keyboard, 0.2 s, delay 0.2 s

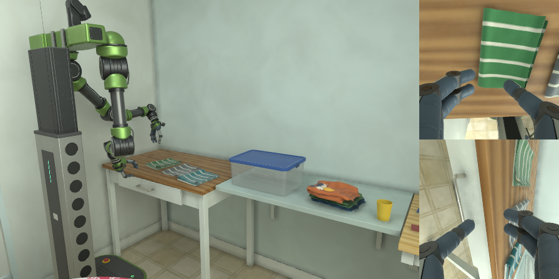R -497 567 1854, 51 57 65, 35 -82 45, 40, tips 0 -29 145, 12 28 147, -12 28 147. L -401 449 2210, 0 100 0, 69 0 -72, 39, tips 0 29 146, 12 -27 147, -12 -28 147. Base. Camera 1400, 0 20 98, 100 2 0

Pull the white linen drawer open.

R> f24 L> d1 f24
